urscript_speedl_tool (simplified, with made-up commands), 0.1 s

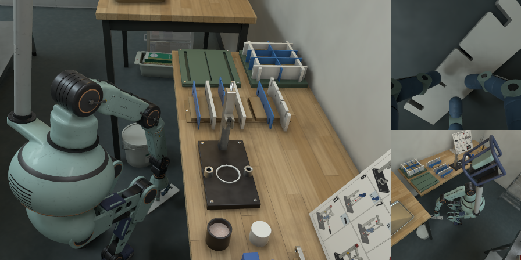R -81 1518 1285, 0 100 1, 85 1 -52, 33, tips 0 -30 144, 18 11 143, -19 11 143. Base. Camera 1556, 4 64 77, 100 -7 0

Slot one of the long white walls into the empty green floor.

speedl(in_tool([0.000, 0.000, 0.000, 0.00, 0.00, 0.00]), a=5)
rq_move(189)
set_thumb([0.000, 0.000, 0.000])
set_index([-0.015, -0.010, -0.004])
set_middle([0.000, 0.000, 0.000])
set_base([0.000, 0.000, 0.00])
